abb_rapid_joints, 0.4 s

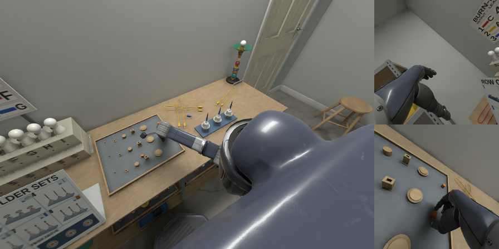R joints 52 32 -74 80 3 -65 50, 549 -269 30, -1 0 -100, 91 -42 -1, 13, tips 15 27 124, 15 66 125, 6 43 74, -10 40 66, -22 39 60. L joints 82 28 -72 134 -39 -82 33, 398 458 392, 34 71 -62, -45 -46 -77, 96, tips 15 12 123, 21 -106 124, 4 -106 125, -13 -107 122, -28 -104 102. Torso joints 609. Base. Head -43 49. Camera 90 -53 717, 48 -45 -76, -68 -73 0
T_ROB_R: MoveAbsJ [52.4,32.0,-74.1,80.4,3.5,-64.5,50.1], vmax, fine, tool0;
T_ROB_R: g_MoveTo 12.5;
T_ROB_R: Set_thumb [14.9,27.3,124.1];
T_ROB_R: Set_index [15.4,66.1,125.2];
T_ROB_R: Set_middle [5.9,43.5,74.1];
T_ROB_R: Set_ring [-9.9,40.1,66.2];
T_ROB_R: Set_little [-21.5,39.2,59.7];
T_ROB_L: MoveAbsJ [81.6,27.6,-72.3,134.4,-39.3,-82.1,33.3], vmax, fine, tool0;
T_ROB_L: g_MoveTo 96.0;
T_ROB_L: Set_thumb [15.0,12.0,123.1];
T_ROB_L: Set_index [21.1,-105.7,124.2];
T_ROB_L: Set_middle [4.0,-106.2,125.3];
T_ROB_L: Set_ring [-12.5,-106.9,121.5];
T_ROB_L: Set_little [-28.1,-104.4,102.2];
Set_torso [608.7];
Set_base [0.0,0.0,0.0];
Set_head [-43.0,49.1];

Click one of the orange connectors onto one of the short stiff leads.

T_ROB_R: MoveAbsJ [52.5,31.8,-74.2,80.3,3.2,-64.3,50.1], vmax, fine, tool0;
T_ROB_R: g_MoveTo 6.2;
T_ROB_R: Set_thumb [14.9,32.3,124.1];
T_ROB_R: Set_index [15.4,62.1,125.2];
T_ROB_R: Set_middle [5.8,43.5,73.8];
T_ROB_R: Set_little [-21.3,39.2,59.8];
Set_base [-0.1,-0.1,0.0];
Set_head [-43.1,49.1];
